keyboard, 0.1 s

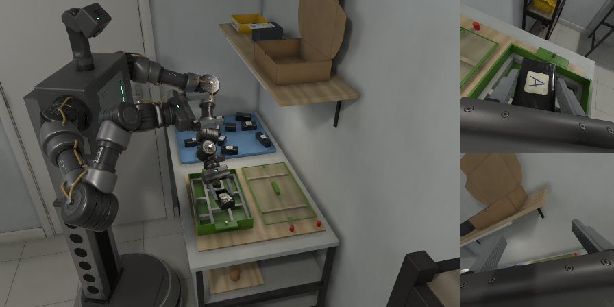R -55 485 985, 91 7 42, 38 27 -88, 110. L -31 978 1178, 36 57 -73, -90 0 -44, 63. Base. Camera 1919, 0 55 84, 100 0 0

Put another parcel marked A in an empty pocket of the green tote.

L> a2 f7 s9 e4 x9
